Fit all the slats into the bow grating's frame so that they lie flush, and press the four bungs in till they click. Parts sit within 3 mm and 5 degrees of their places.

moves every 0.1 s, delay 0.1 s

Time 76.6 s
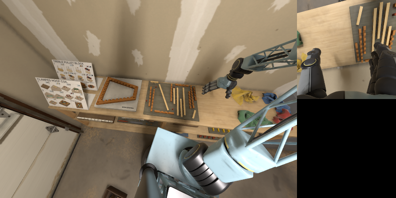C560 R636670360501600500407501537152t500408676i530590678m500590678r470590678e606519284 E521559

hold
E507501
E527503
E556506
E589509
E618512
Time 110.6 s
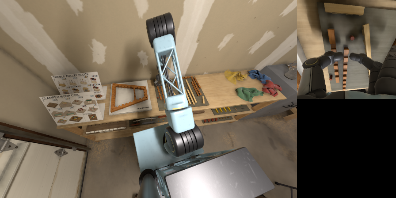C558 R536719434511599501599489511016t500479658i530625657m500518660r470624657e510554372 E484557

R483499476501497500500
R484500478
R489503484500499500500
R494504492
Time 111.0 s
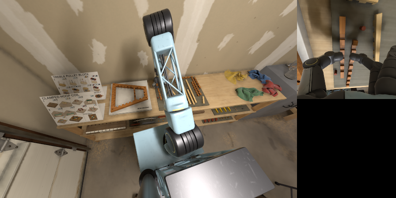C558 R530719426511599502598489514016t500479658i530625657m500518660r470624657e507551368 E484557

R498503497
hold
hold
hold
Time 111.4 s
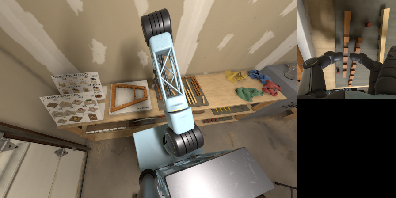C558 R528720424511599502598489515016t500479658i530625657m500518660r470624657e506551368 E484557

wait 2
R500504500500499500500
R501508500
R501511501
R501511501
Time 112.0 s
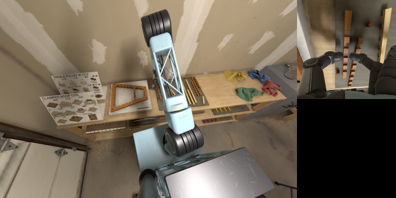C558 R528722424511599502598489516016t500479658i530625657m500518660r470624657e506552369 E484557

R500509500
R500506499
hold
R500501500
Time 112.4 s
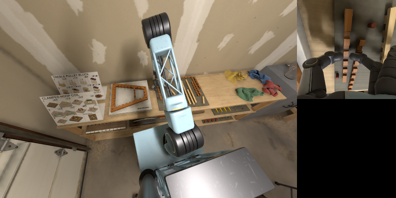C558 R528726424511599502598489516016t500479658i530625657m500518660r470624657e506555371 E484557

hold
Rt500503500m500496499
Rt500505500m500494499
hold
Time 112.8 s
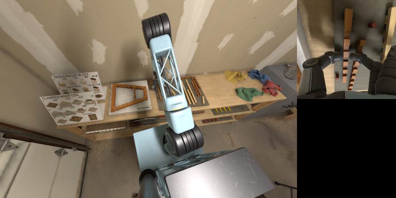C558 R528726424511599502598489516015t500480658i530625657m500518660r470624657e506555371 E484557

Rt500504500m500495500
Rt500500499m500498499r500500501
Rt500501498i500497502m500495497r500497503
Ri500495505r500494505
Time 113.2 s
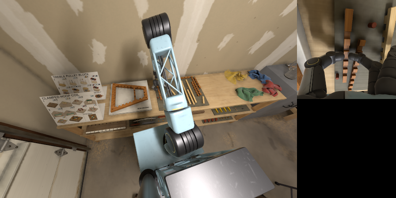C558 R528726424511599502598489516009t500482658i530624658m500514660r470624657e506555371 E484557

Rt500503498i500494505m500495497r500493506
Rt500504499i500492506m500494498r500492506
Rt500505498i500492506m500494497r500492506
Ri500492506m500493496r500492506
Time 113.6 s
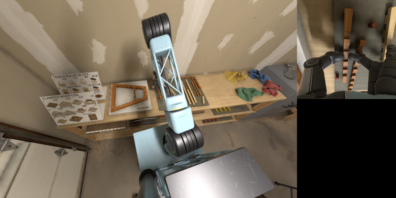C558 R528726424511599502598489516009t500482658i530617664m500514660r470616664e506555371 E484557

R500496500i500492505m500492496r500492505
R500489500i500492505r500492505
R499478500i500492505r500492505
R498468499i500492505r500492505
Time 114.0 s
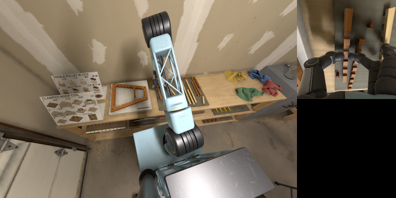C558 R528723424511599502598489516009t500482658i530607670m500514660r470607670e506554370 E484557

R492464498i500492505r500492505
R481464496
R464471493
R449481490499500499500
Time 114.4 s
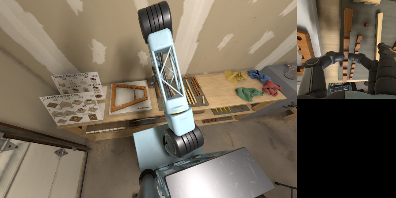C558 R520707423510599502598489516009t500482658i530599675m500514660r470598675e501542359 E484557

R438490488499501498500
R435493488
R435495486
R436496486500500499500
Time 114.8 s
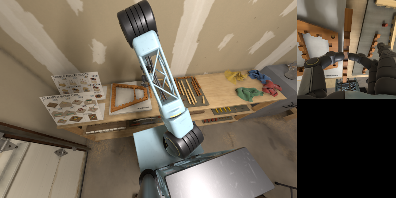C558 R498704418512599502598488515009t500482658i530598675m500514660r470598675e488542351 E484557

R434499487500500499500e464507478
R432501487500501499500e465509480
R434503486500501499500
R435505486500500499500
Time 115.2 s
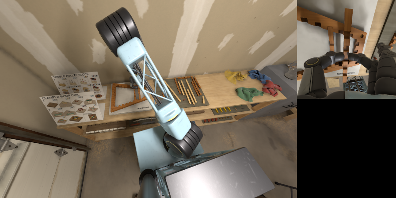C558 R470704413514599502598486514009t500482658i530598675m500514660r470598675e472544342 E484557

R436507487500500499500
R438508488
R447509489
R459512491500500500500
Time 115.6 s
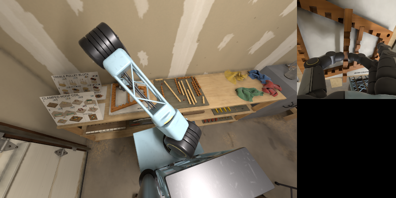C558 R443706408515599502598484513009t500482658i530598675m500514660r470598675e458552334 E484557

R475514495
R488514498
R497510500
R501505500
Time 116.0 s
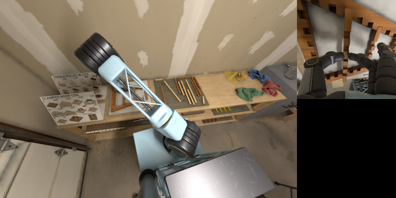C558 R434712406516599502598484513009t500482658i530598675m500514660r470598676e450559332 E484557

hold
hold
hold
hold
hold
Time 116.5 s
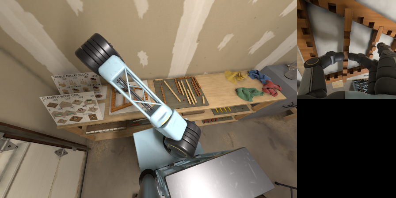C558 R434713406515599502598484513009t500482658i530598675m500514660r470598676e451559333 E484557

hold
hold
R501499501
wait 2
R500500500
hold
R500502500501501498500
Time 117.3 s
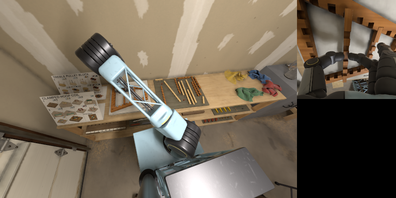C558 R434713407515599502598484513009t500482658i530598675m500514660r470598676e451559333 E484557

R500503501502501497500
R499504500
R499503500
R501503500
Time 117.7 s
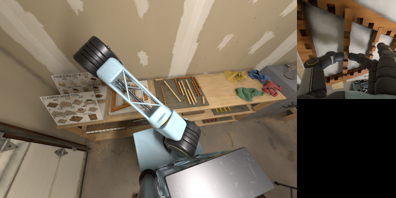C558 R434714407518598503598482512009t500482658i530598675m500514660r470598676e449561332 E484557

R501503500
R499503499
R498502500
R499502500
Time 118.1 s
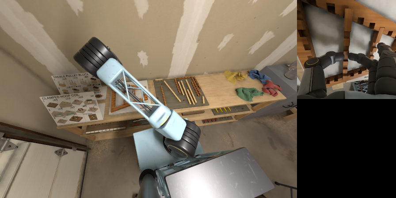C558 R434715407518598503598482512009t500482658i530598675m500514660r470598676e448562332 E484557

R501503500
R502504500500500501500
R501504500
R501504500499501502500
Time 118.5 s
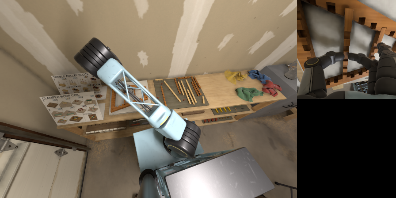C558 R434717407517598503598482512009t500482658i530598675m500514660r470598676e448562332 E484557

R501504500
R501504501500500501500
R500500500500500500500i500500499m500491495
hold
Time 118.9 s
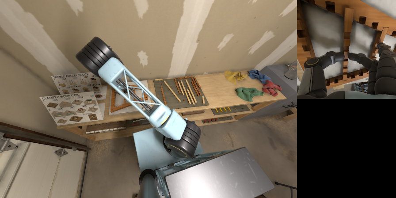C558 R434718407516599503598484512009t500482657i530598675m500514660r470598676e449562334 E484557

R501499501
Ri500497501
hold
hold
hold
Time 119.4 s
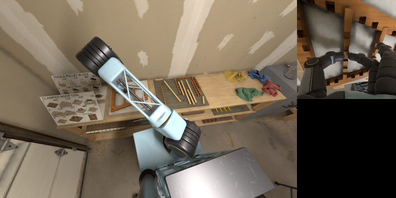C558 R434717407516599502598484512009t500482658i530595676m500514660r470598676e449562334 E484557

Rt500502499i500501500m500496498
R501500501t500499500m500500501
Rm500501500
hold
Rt500498500i500505497m500503500r500505497
